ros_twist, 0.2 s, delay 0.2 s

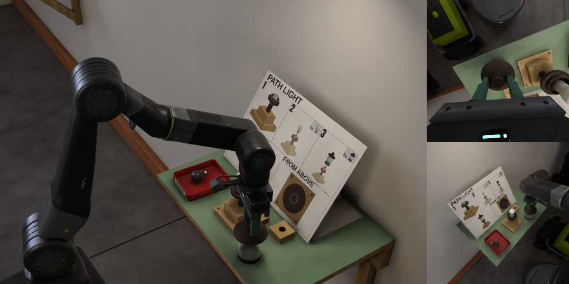R 491 -221 116, 1 0 -100, 33 94 0, 41. Camera -167 -991 1167, 45 64 -62, 82 -58 0

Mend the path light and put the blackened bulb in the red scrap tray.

twist: {linear: {x: 0.001, y: 0.000, z: 0.026}, angular: {x: 0.01, y: 0.01, z: 0.09}}
gripper: {position: 0.023}
